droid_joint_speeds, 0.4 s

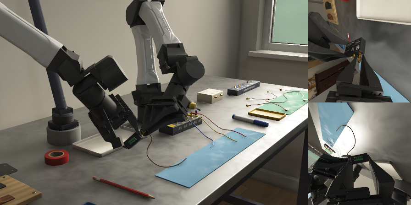R joints 49 -3 129 20 61 -98, 277 15 71, -5 68 -73, -43 -67 -60, 44. L joints 21 -12 143 15 49 32, 259 84 72, 16 -76 -63, 12 65 -75, 14. Camera 920 -605 417, -65 71 -27, 74 67 0

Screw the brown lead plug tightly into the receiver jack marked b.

[0.00, 0.00, 0.00, 0.00, 0.00, 0.00, 0.54, 0.30, 0.35, -0.74, 1.30, 0.91, 1.60, 0.81]
